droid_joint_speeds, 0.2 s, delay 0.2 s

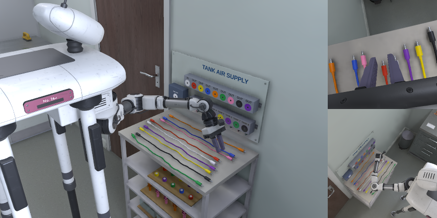R joints -38 75 85 105 -90 -70 26, 718 -241 86, 0 -51 -86, -100 -1 0, 22. Torso joints 664. Base. Camera -256 -932 924, 59 66 -47, 75 -66 0

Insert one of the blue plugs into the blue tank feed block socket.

[0.22, -0.03, -0.07, -0.53, -0.04, -0.03, 0.36, 0.80, 0.000, 0.000, 0.000, 0.00]
